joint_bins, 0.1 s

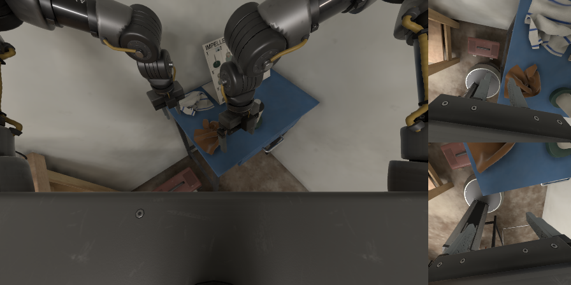R joints 117 6 -112 123 -60 27 -11, 348 -79 1027, -22 -10 -97, 59 -80 -5, 110. L joints 113 19 -121 112 -63 11 33, 487 163 988, 1 3 -100, 55 -84 -2, 36. Torso joints 763. Base. Head 0 62. Camera 115 0 1440, 47 0 -88, 0 -100 0

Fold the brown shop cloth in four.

128 128 128 128 128 128 128 255 124 122 127 121 132 127 115 84 128 128 128 128 128 128
